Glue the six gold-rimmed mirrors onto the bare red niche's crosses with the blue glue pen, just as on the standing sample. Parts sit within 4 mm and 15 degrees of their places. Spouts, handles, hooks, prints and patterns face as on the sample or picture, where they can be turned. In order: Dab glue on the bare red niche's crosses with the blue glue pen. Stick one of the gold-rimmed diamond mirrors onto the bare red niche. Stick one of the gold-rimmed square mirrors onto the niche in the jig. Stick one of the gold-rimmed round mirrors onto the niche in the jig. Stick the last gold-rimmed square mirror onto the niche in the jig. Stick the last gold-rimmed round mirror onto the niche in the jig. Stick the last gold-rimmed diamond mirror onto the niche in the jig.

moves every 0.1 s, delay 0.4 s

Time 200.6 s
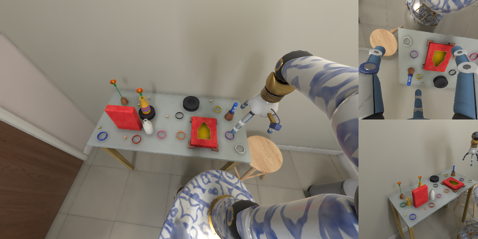C557 R570614322500600499412500547142t500418647i571541647m429541647e549529246

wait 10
R500497500
R500490500e500491500
R500483500e500482500
R500482500e500479501
R500486500e500483501
R500492500
hold
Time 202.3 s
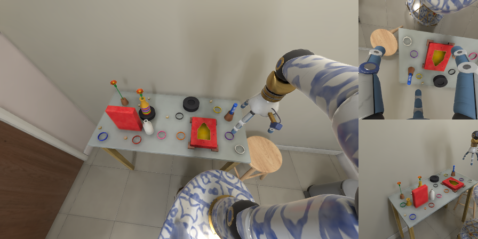C557 R570613322500600500412500547142t500418647i571541647m429541647e549529246

hold
hold
hold
B500502501
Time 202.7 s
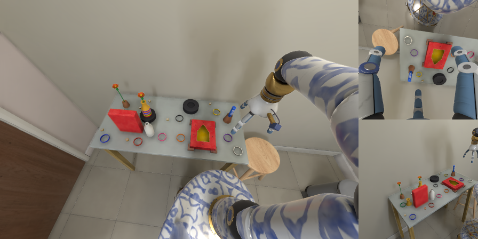C557 R570614322500600499412500547142t500418647i571541647m429541647e549529246

B501507505
B503515512
B505524518
B506532523
B507538529
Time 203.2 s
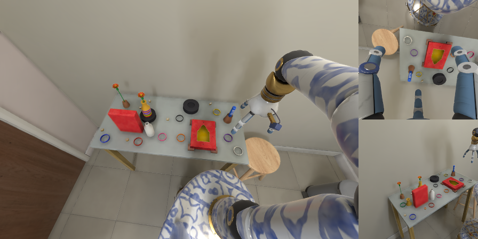C557 R570613322500600500412500547142t500418647i571541647m429541647e549529246

B508543533
R500500500 B508549536
B509553539
B509555541
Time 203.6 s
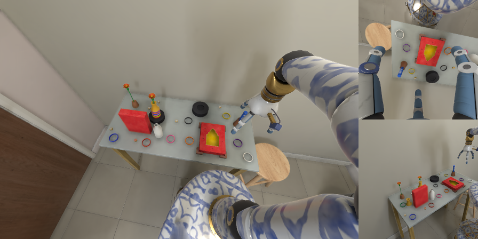C557 R570613322500600500412500547142t500418647i571541647m429541647e549529246

B509555541
B509555541
B509553541
B508549537
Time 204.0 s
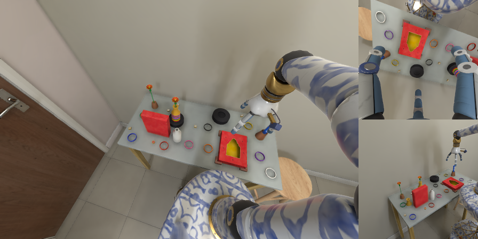C557 R570614322500600499412500547142t500418647i571541647m429541647e549529246

B508546534
B507540530
B506533525
B505525519
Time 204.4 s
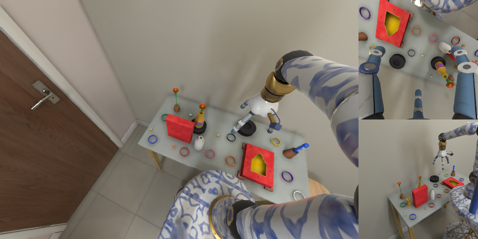C557 R570614322500600499412500547142t500418647i571541647m429541647e549529246

B504517513
B502509507
hold
hold
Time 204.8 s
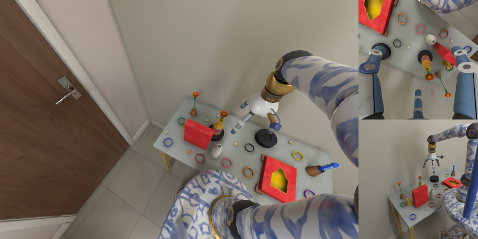C557 R570613322500600499412500547142t500418647i571541647m429541647e550529246

hold
hold
hold
hold
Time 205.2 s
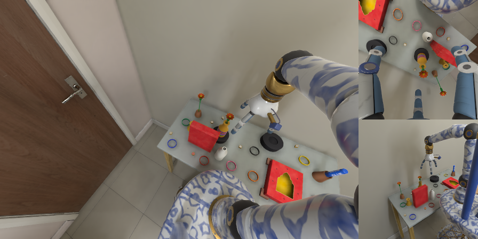C557 R570613322500600499412500547142t500418647i571541647m429541647e549529246

R500496500t500503500i498499500m502499500
R500493500t500508500i493496500m507496500
R500494500t500512500i490494500m510494500
Rt500510500i491495500m509495500
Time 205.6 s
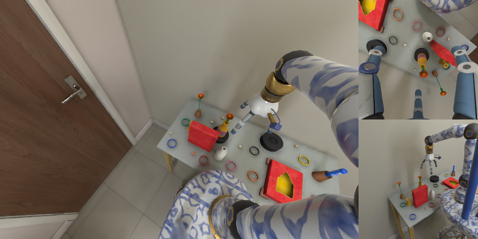C557 R570613322500600499412500547142t500418647i571541647m429541647e549529246

Rt500508500i491495500m509495500
Rt500506500i491495500m509495500
Rt500505500i491495500m509495500
Rt500506500i491495500m509495500
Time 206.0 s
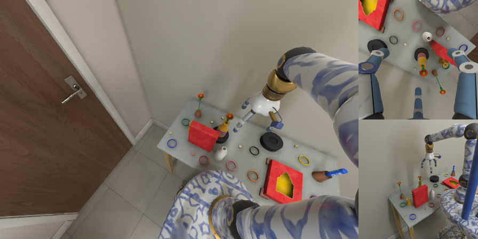C557 R570611322500600500412500547124t500430647i561535647m439535647e549529246

Rt500507500i491495500m509495500
Rt500507500i491495500m509495500
Rt500508499i490494499m510494499
R503500501500501500500t500508499i490494495m510494495
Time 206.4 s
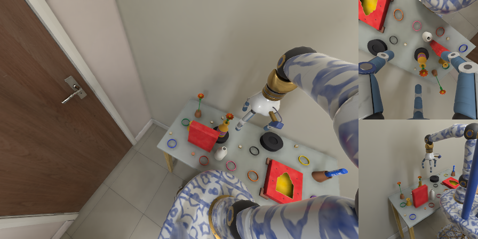C557 R570611322500600499412500547103t500438647i550529647m450529647e549529246

R512501505500504500500t500508500i490494491m510494491
R527503511500508500500t500508500i489494487m511494487
R545507517500513500500t500511495i490494490m510494490
R564511518500518500500t500512491i495497495m505497495
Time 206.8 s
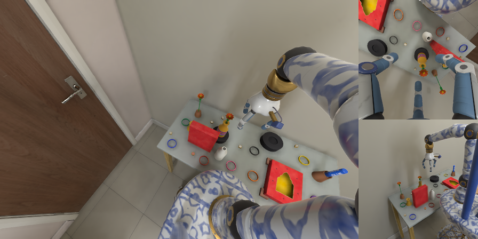C557 R571611322500600499412500548078t500448646i538522645m462522645e549529246

R582516514501522500500t500511488i497498498m503498498e537512536
R596522506501525500500t500512491i497498500m503498500e549517532
R609529492501527500500t500508497i498499499m502499499e559524527
R615535477501528499500t500503503i491495496m509495496e563530518
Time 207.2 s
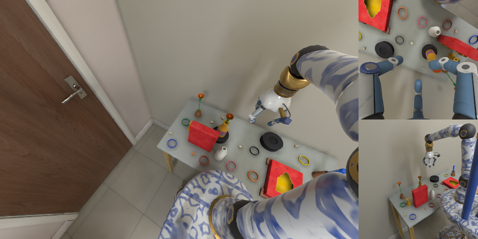C557 R590614329499600499423500564050t500461642i526515633m474515633e556531258

R614540460501529498500t500494503i499500500m501500500e565534507
R606543446500528498500t500499497e563536496
R592543437500526498500t500502496e557537486
R576541435500523498500t500504497e548535480
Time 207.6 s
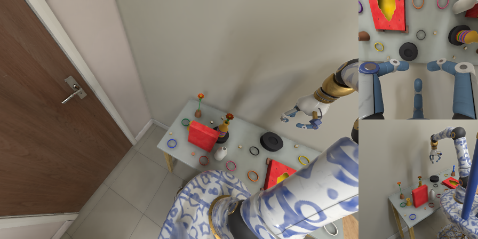C557 R635627326497600500454499589037t500472635i522513632m478513632e581542270

R557535441500518498500e536529479
R539526453500514498500t500502500e525522482
R523516469500509498500
R509507486
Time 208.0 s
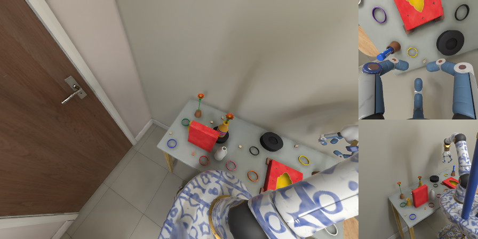C557 R676646301498600500491500600039t500471633i523514632m477514632e607559266

R502502496
R500500500
R500500500500500500500
hold
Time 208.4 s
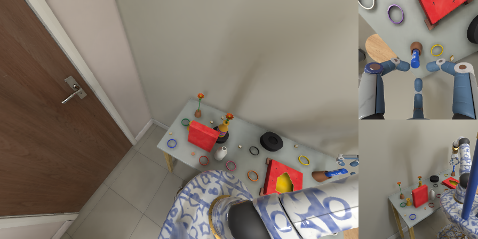C557 R687654287499600501506500600037t500473633i523514633m477514633e615566261

R499506499
R498515497
R499523497
R500528499
R500525500
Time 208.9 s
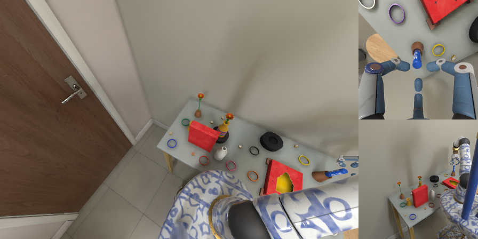C557 R687655286499600500505500600037t500473633i523514633m477514633e615566260

R499518500
R499509500
R500503500
hold
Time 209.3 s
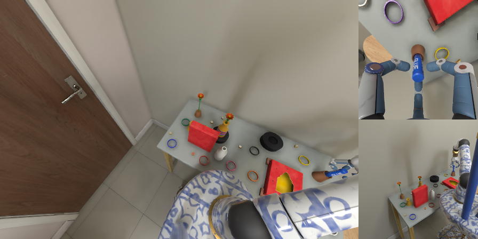C557 R687666286499600500505500600037t500473633i523514633m477514633e617569261

hold
Rt500501500i499499500m501499500
Rt500505500i496497500m504497500
hold
Rt500504500i496497500m504497500
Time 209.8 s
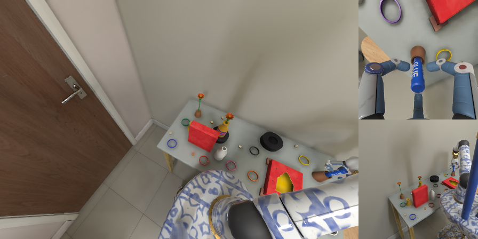C557 R687668286499600500506500600037t500473633i523514633m477514633e618570261

Rt500503500i496498500m504498500
Rt500503500i496498500m504498500
Rt500503500i496498500m504498500
Rt500504500i496498500m504498500
Rt500504500i496497500m504497500
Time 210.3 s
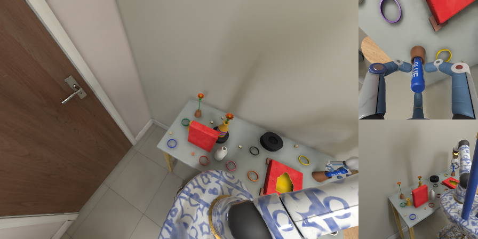C557 R687668286499600500506500600026t500479633i518510633m482510633e618570261

Rt500500499i498499499m502499499
Rt500503497i494496495m506496495
Rt500507494i489494491m511494491
Rt500509494i488493491m512493491
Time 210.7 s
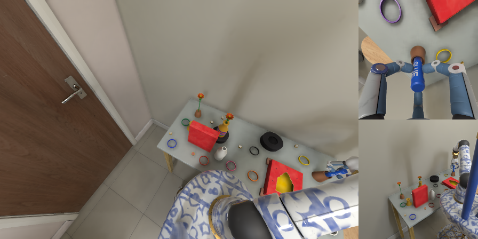C557 R687668286499600500506500600018t500482634i515508633m485508634e618570261

R500495500i489494492m511494492
R500488500
R499480500
R500474500
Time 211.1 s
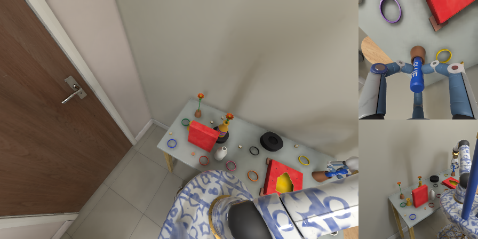C557 R687668286499600500506500600017t500482632i514508631m486508632e618570261

R498471500
R496469499
R486473498
R475480497
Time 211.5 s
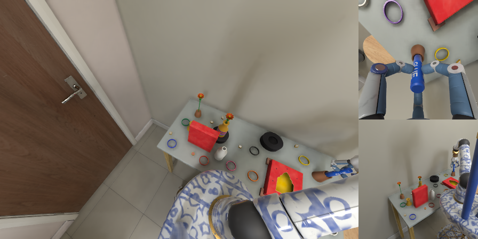C557 R687661286499600500506500600017t500482632i514508631m486508632e616567260

R464488497
R456495496
R452503495
R452509495
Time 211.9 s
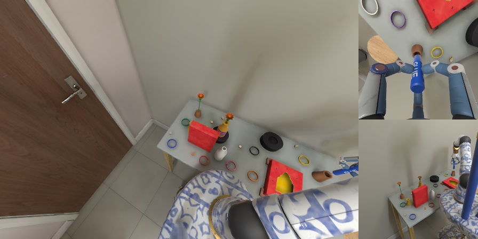C557 R679649285500600501506499600017t500482632i514508631m486508632e609558259

R459515496
R467519497
R479519498
R490515499
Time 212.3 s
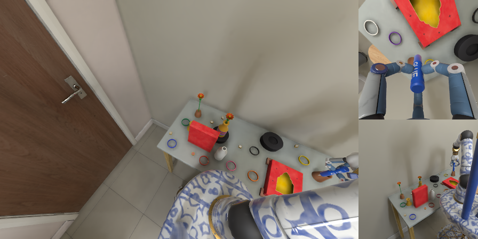C557 R661650283500600501506499600017t500482632i514508631m486508632e595545256

R497510499
R499504500
hold
hold
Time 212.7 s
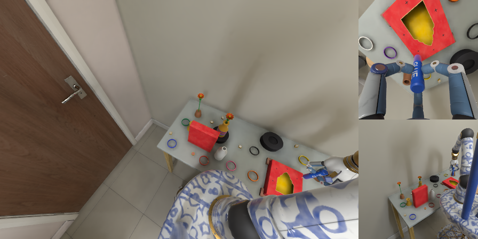C557 R650658282500600500505500600017t500482632i514508631m486508632e592543256

R499503500
R498507500
R499508500
R500506500
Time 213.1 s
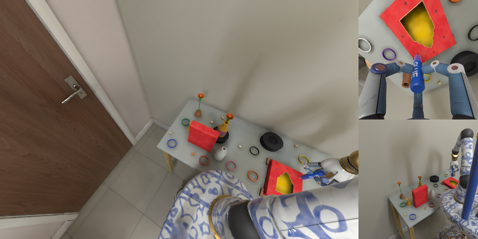C557 R650659282499600500505500600017t500482632i514508631m486508632e593544256

R500500500
R499493501
R497490505
R494491510
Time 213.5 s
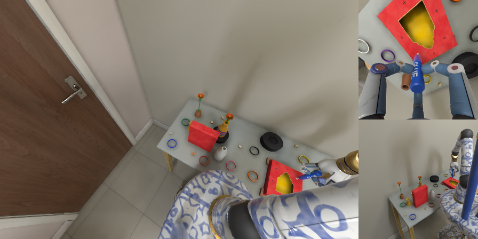C557 R650662282499600500505500600017t500482632i514508631m486508632e594545257

R490495516
R487498520
R487500521
R490502517
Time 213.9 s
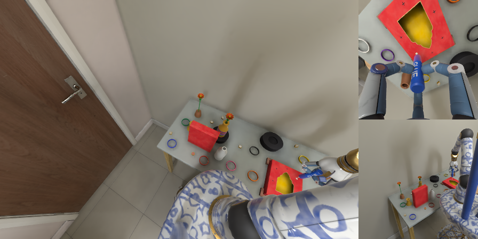C557 R648659284499600500505500600017t500483632i514508631m486508632e592543257

R494505510
R497507504
R499508501
R500507500
